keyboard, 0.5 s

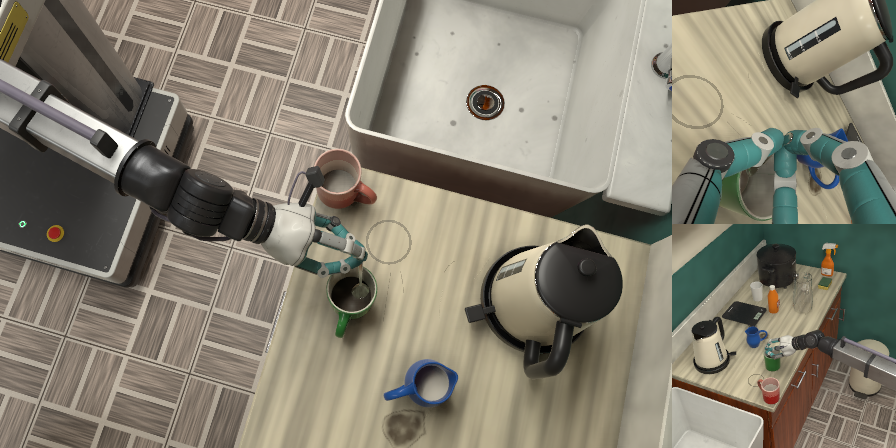R 19 920 191, 84 51 -18, 4 -38 -92, 0, tips 0 -9 147, 6 5 146, -6 5 146. Camera 1074, -1 97 25, 100 1 0

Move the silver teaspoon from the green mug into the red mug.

> r49
